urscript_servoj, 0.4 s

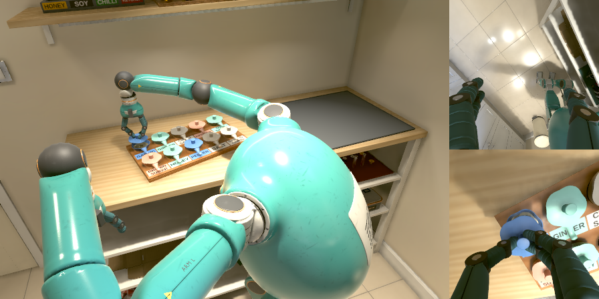R joints 111 50 -61 53 -94 103 -2, 656 -238 947, -1 0 -100, -87 -49 1, 6, tips 0 -17 144, 12 6 145, -12 7 146. L joints 120 115 -62 127 -58 105 -45, 323 359 1056, 1 0 -100, 0 -100 0, 126, tips 0 75 145, 12 -74 147, -12 -74 147. Torso joints 391. Base. Camera -83 639 1578, 31 -77 -56, -94 -35 -4
servoj([1.9327, 0.8720, -1.0683, 0.9264, -1.6457, 1.7951, -0.0286]) # right
rq_move(242) # right
set_thumb([0.000, -0.017, 0.144]) # right
set_index([0.012, 0.006, 0.145]) # right
set_middle([-0.012, 0.007, 0.146]) # right
servoj([2.0914, 2.0103, -1.0882, 2.2165, -1.0044, 1.8399, -0.7792]) # left
rq_move(0) # left
set_thumb([0.000, 0.075, 0.145]) # left
set_index([0.012, -0.074, 0.147]) # left
set_middle([-0.012, -0.074, 0.147]) # left
set_torso([0.391])
set_base([0.000, 0.000, 0.0000])

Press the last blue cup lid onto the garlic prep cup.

servoj([1.9074, 0.8581, -1.0848, 0.8930, -1.6559, 1.7783, -0.0838]) # right
rq_move(255) # right
set_thumb([0.000, -0.005, 0.140]) # right
set_index([0.012, -0.002, 0.141]) # right
set_middle([-0.012, -0.005, 0.141]) # right
